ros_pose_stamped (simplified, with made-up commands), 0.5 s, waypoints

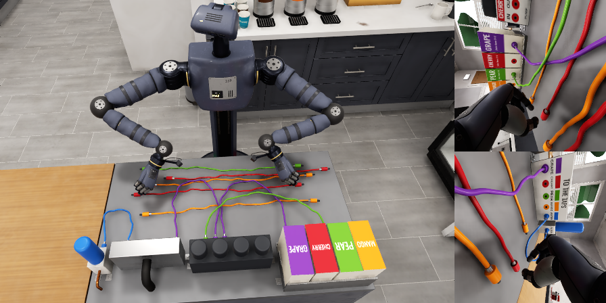R 468 -392 912, 2 -71 -71, 100 2 0, 7, tips 15 31 124, 15 62 125, 6 44 74, -10 40 66, -21 39 59. L 459 303 912, 2 71 -71, -100 2 0, 7, tips 15 -32 124, 16 -62 126, 6 -44 74, -10 -40 66, -21 -39 60. Base. Camera 1167 -15 2052, -62 2 -79, 5 100 -2
right_pose: {position: {x: 0.4676, y: -0.3918, z: 0.9125}, orientation: {x: 0.646, y: 0.660, z: -0.267, w: 0.274}}
right_gripper: {position: 0.0068}
right_thumb: {thumb_x: 0.0149, thumb_y: 0.0313, thumb_z: 0.1244}
right_index: {index_x: 0.0153, index_y: 0.0622, index_z: 0.1252}
right_middle: {middle_x: 0.0061, middle_y: 0.0439, middle_z: 0.0741}
right_ring: {ring_x: -0.0095, ring_y: 0.0401, ring_z: 0.0657}
right_little: {little_x: -0.0213, little_y: 0.0394, little_z: 0.0594}
left_pose: {position: {x: 0.4593, y: 0.3032, z: 0.9122}, orientation: {x: -0.647, y: 0.659, z: 0.267, w: 0.275}}
left_gripper: {position: 0.0065}
left_thumb: {thumb_x: 0.0152, thumb_y: -0.0316, thumb_z: 0.1242}
left_index: {index_x: 0.0156, index_y: -0.0624, index_z: 0.1259}
left_middle: {middle_x: 0.0061, middle_y: -0.0439, middle_z: 0.0741}
left_ring: {ring_x: -0.0099, ring_y: -0.0400, ring_z: 0.0662}
left_little: {little_x: -0.0210, little_y: -0.0393, little_z: 0.0598}
base: {forward: 0.0000, left: 0.0000, turn_left: 0.000}

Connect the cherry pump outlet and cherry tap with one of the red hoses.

right_pose: {position: {x: 0.4666, y: -0.3920, z: 0.8755}, orientation: {x: 0.641, y: 0.665, z: -0.266, w: 0.276}}
right_thumb: {thumb_x: 0.0149, thumb_y: 0.0308, thumb_z: 0.1245}
right_index: {index_x: 0.0153, index_y: 0.0622, index_z: 0.1250}
right_ring: {ring_x: -0.0096, ring_y: 0.0402, ring_z: 0.0653}
right_little: {little_x: -0.0211, little_y: 0.0396, little_z: 0.0591}
left_pose: {position: {x: 0.4601, y: 0.3031, z: 0.8762}, orientation: {x: -0.655, y: 0.651, z: 0.270, w: 0.272}}
left_gripper: {position: 0.0070}
left_thumb: {thumb_x: 0.0151, thumb_y: -0.0310, thumb_z: 0.1239}
left_index: {index_x: 0.0155, index_y: -0.0623, index_z: 0.1259}
left_middle: {middle_x: 0.0057, middle_y: -0.0440, middle_z: 0.0734}
left_ring: {ring_x: -0.0099, ring_y: -0.0400, ring_z: 0.0659}
left_little: {little_x: -0.0207, little_y: -0.0394, little_z: 0.0599}
base: {forward: -0.0001, left: 0.0000, turn_left: 0.000}
